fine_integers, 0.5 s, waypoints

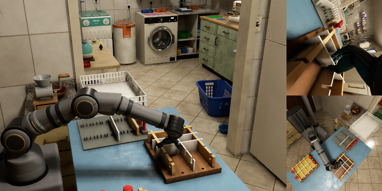R 646 -11 69, 39 9 -91, 5 99 12, 15, tips 12 25 105, 20 52 105, 6 54 105. Base. Camera 190 -1015 752, 28 88 -39, 95 -31 -2
64593,-1113,6884,1066,27340,1464,1530,1186,2527,10468,1986,5231,10499,575,5405,10487,0,0,0

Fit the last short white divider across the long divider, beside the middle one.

63703,697,10817,2039,27323,1352,1569,1225,2451,10459,1973,5253,10502,573,5321,10487,1,-8,0
